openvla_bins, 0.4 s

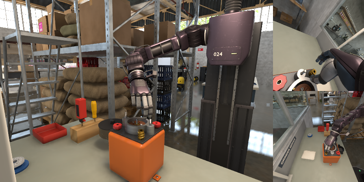R 30 75 492, 5 99 9, 16 8 -98, 40, tips 12 13 104, 20 65 106, 5 66 105, -8 34 55, -18 33 50. Base. Camera 409, 0 -98 -18

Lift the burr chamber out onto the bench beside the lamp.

140 124 138 115 34 108 126 128 128 128 128 128 128 128 128 128 128 128 128 128 128 128 128 128 128
